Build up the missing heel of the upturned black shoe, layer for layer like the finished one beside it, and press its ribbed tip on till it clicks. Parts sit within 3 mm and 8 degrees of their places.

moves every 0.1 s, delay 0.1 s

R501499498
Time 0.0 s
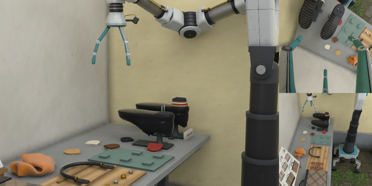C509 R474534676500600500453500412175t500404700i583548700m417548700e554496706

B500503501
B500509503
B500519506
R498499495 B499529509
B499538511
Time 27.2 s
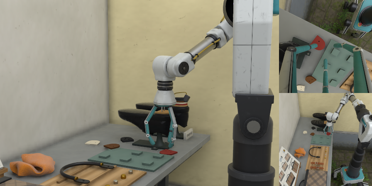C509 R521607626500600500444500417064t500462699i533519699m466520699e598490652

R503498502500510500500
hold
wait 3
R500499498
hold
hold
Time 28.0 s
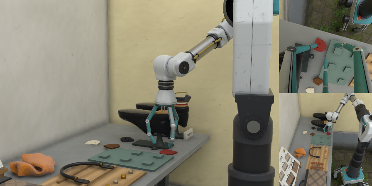C509 R522607628500600500433500425070t500459700i536520699m464521700e599490652

hold
R504506506
R506513513
R507520517
R506522515
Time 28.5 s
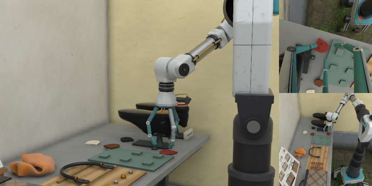C509 R523610630500600500433500425070t500459700i536521699m464521700e599490652

R504520509
R503516504
R502509500
R501504499
hold
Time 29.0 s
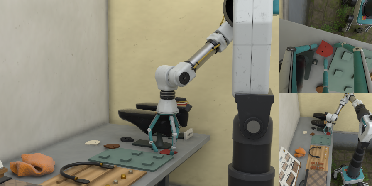C509 R524617634500600500434500425070t500459700i536520699m464521700e597491652

hold
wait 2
Rt500503500i497499500m503498500
Rt500509500i493496500m507496500
Rt500512500i490494500m511494500
Rt500512500i490494500m511494500
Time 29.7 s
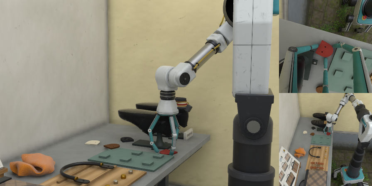C509 R524618634500600500434500425058t500465700i531518700m469518700e597492652

Rt500501500i499500500m502499500
Rt500507498i491495498m509494497
Ri490494497
Rt500509498i489494497m511493497
Rm510494498
hold
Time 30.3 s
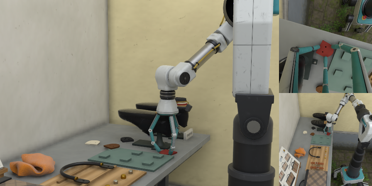C509 R524617633500600500434500425048t500470699i527515699m474515699e597491652

Rt500506499i491495498m509495498
Rt500507499i489494498m511494498
Rt500508498i488493497m512493497
R502497500t500509498i486493497m514493497
R504490500500498500500t500510497i485492496m515492496
R512479502501490500500t500512497i483491496m517491496
R525467505501478500500t500513497i482490495m518490495
R537458508501466500500t500514496i481489494m519489494
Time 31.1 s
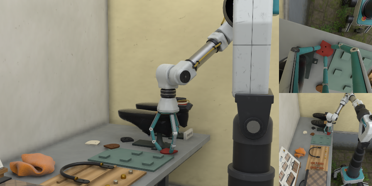C509 R525615634500600500436500423045t500473698i526515699m474515699e600490651

R542453512500458500500i480488494m520488494
R539451515500453500500e554470477
R533450518500451499500e550474476
R524449520500450499500e540479478
R516448522500450499500e531483481
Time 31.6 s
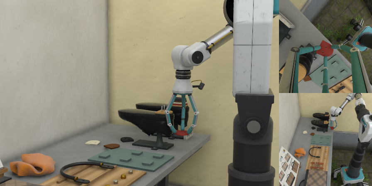C509 R540596639499600501488500401045t500473698i526515699m474515699e621478644

R505448524500450499500e519488487
R492450526500450499500e508496495
R475456526500450499500
R458466524500451499500
R449479518500455500500
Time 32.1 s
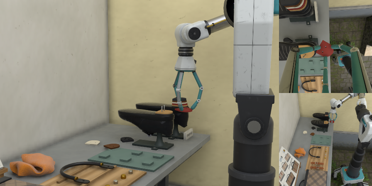C509 R542576650499600500556501417045t500473698i526515699m474515699e629474639

R450492511500463500500
R462499505500475500500
R478501501501486500500
hold
hold
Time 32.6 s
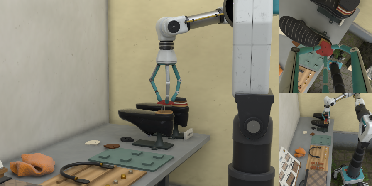C509 R524571656500600500589500454045t500473698i526515699m474515699e614479647

hold
hold
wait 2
R501502499499501500500
R500505500498501499500
R500508500
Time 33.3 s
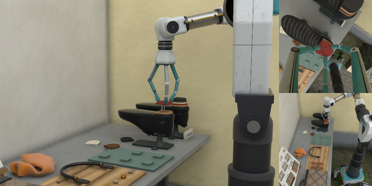C509 R523572656500600500589500455045t500473698i526515699m474515699e613480647

R500508499
hold
R501502498
hold
hold
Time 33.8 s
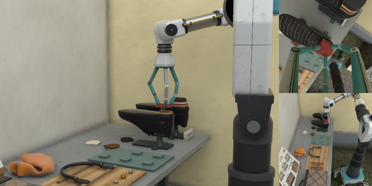C509 R523575656501600499589499454045t500473698i526515699m474515699e612480648

hold
R501504499
R501510499
R501513499
R501511499
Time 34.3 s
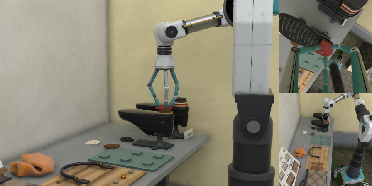C509 R523577656501600499589499454045t500473698i526515699m474515699e612480648

R501506499
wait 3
Rt500512497i483490495m518490495
Rt500502499i493496498m507496498
Rt500490501i505503500m495503500
Rt500486501i509506500m490506500
